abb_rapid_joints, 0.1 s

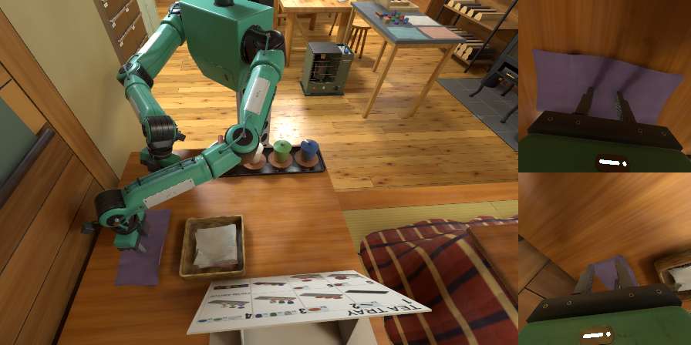R joints 75 -18 -79 58 -126 93 48, 620 232 96, 27 -4 -96, -38 91 -15, 40. L joints 71 27 -68 48 69 -88 -28, 776 321 14, -1 0 -100, -72 -69 1, 40. Torso joints 530. Base. Camera 788 784 725, -51 -40 -76, -64 76 2
T_ROB_R: MoveAbsJ [75.4,-17.8,-78.6,57.7,-126.4,92.8,48.2], vmax, fine, tool0;
T_ROB_R: g_MoveTo 39.8;
T_ROB_L: MoveAbsJ [70.7,27.2,-68.0,48.2,68.8,-88.2,-28.0], vmax, fine, tool0;
T_ROB_L: g_MoveTo 39.9;
Set_torso [530.2];
Set_base [0.0,0.0,0.0];

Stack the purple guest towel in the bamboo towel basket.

T_ROB_R: MoveAbsJ [75.4,-17.9,-78.6,57.4,-126.4,92.7,48.0], vmax, fine, tool0;
T_ROB_L: MoveAbsJ [70.5,26.9,-68.0,47.5,68.7,-87.9,-28.3], vmax, fine, tool0;
Set_base [0.2,-0.1,0.0];
